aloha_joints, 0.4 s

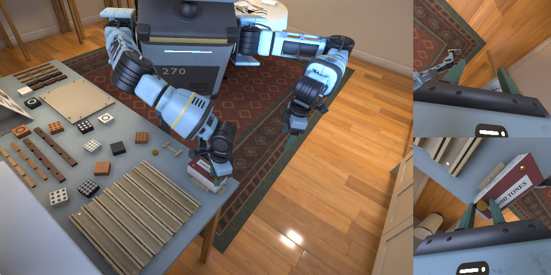R joints 125 -10 -122 65 -65 66 145, 519 77 67, 0 -1 -100, -98 -20 0, 33. L joints 130 71 -105 120 93 -87 -56, 419 349 157, 1 0 -100, 97 -25 1, 73. Torso joints 425. Base. Camera 993 -70 767, -69 14 -71, 12 99 8
[2.260, 1.244, -1.830, 2.098, 1.629, -1.511, -0.982, 0.66, 2.177, -0.172, -2.129, 1.130, -1.128, 1.144, 2.526, 0.30, 0.425, 0.000, 0.000, 0.000]

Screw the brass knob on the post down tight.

[2.260, 1.245, -1.830, 2.098, 1.629, -1.511, -0.982, 0.66, 2.120, -0.141, -2.033, 1.130, -1.240, 1.205, 1.605, 0.30, 0.425, 0.000, 0.000, 0.000]
